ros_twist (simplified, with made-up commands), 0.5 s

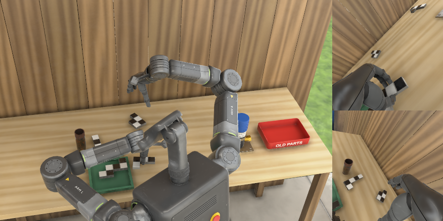R 487 -181 288, 0 0 -100, 100 0 0, 96, tips 15 -12 123, 21 106 124, 4 106 125, -13 107 122, -28 104 102. L 377 -113 73, 0 0 -100, -74 67 0, 24, tips 16 -26 124, 24 -65 126, 6 -65 125, -10 -42 56, -22 -42 51. Base. Camera -626 690 1420, 56 -51 -65, -66 -75 2

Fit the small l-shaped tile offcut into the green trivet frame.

right_twist: {linear: {x: 0.000, y: 0.000, z: 0.000}, angular: {x: 0.00, y: 0.00, z: 0.00}}
right_gripper: {position: 0.096}
right_thumb: {thumb_x: 0.000, thumb_y: 0.000, thumb_z: 0.000}
right_index: {index_x: 0.000, index_y: 0.000, index_z: 0.000}
right_middle: {middle_x: 0.000, middle_y: 0.000, middle_z: 0.000}
right_ring: {ring_x: 0.000, ring_y: 0.000, ring_z: 0.000}
right_little: {little_x: 0.000, little_y: 0.000, little_z: 0.000}
left_twist: {linear: {x: 0.004, y: 0.048, z: -0.001}, angular: {x: 0.01, y: 0.00, z: -0.70}}
left_gripper: {position: 0.010}
left_thumb: {thumb_x: 0.000, thumb_y: 0.000, thumb_z: 0.000}
left_index: {index_x: 0.000, index_y: 0.000, index_z: 0.000}
left_middle: {middle_x: 0.000, middle_y: 0.000, middle_z: 0.000}
left_ring: {ring_x: 0.000, ring_y: 0.000, ring_z: 0.000}
left_little: {little_x: 0.000, little_y: 0.000, little_z: 0.000}
cmd_vel: {linear: {x: 0.000, y: 0.000}, angular: {z: 0.000}}
